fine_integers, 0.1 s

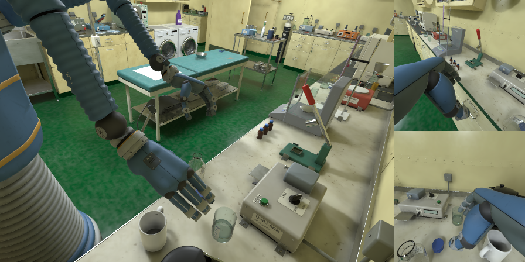R 847 -258 1014, 49 17 -86, 57 -80 17, 104, tips 27 10 198, 37 140 200, 7 140 200, -22 140 194. L 898 183 1045, 25 -59 -77, -92 -39 0, 104, tips 26 -9 198, 37 -139 200, 7 -140 200, -22 -141 194. Camera 801 -706 1541, 8 83 -56, 100 -5 6
84728,-25764,101430,-28581,-9903,-8434,10390,2679,977,19786,3722,13964,19992,679,13950,19968,-2192,14010,19408,89803,18339,104474,22059,-14567,7993,10426,2612,-925,19806,3701,-13927,19970,746,-13954,19959,-2155,-14055,19358

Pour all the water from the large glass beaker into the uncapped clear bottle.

85340,-27885,101777,-29178,-6813,-9429,10340,2683,986,19788,3718,13981,19992,683,13951,19963,-2188,14029,19409,89792,18358,104456,22065,-14571,7987,10424,2663,-916,19805,3698,-13947,19969,749,-13974,19962,-2152,-14059,19353
